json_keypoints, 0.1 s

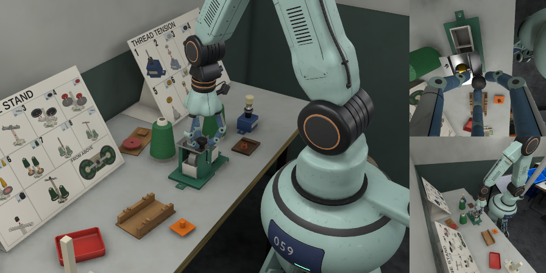R 7 -343 130, 0 -1 -100, 43 90 -1, 32, tips 0 -24 147, 21 12 146, -21 12 147. Base. Camera 806 410 808, -63 -58 -52, -69 72 3
{"arm": {"points": [6.7, -342.3, 249.6, -4.7, -366.8, 129.8, 18.0, -319.5, 129.4], "thumb": [0.0, -24.3, 147.0], "index": [20.6, 12.0, 146.1], "middle": [-21.3, 12.1, 146.8]}, "base": [0.0, 0.0, 0.000]}

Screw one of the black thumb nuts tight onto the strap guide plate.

{"arm": {"points": [6.7, -342.2, 249.6, -2.9, -362.5, 129.7, 16.1, -323.6, 129.5], "thumb": [0.0, -18.3, 147.0], "index": [17.6, 10.0, 147.1], "middle": [-16.3, 9.1, 146.8]}}
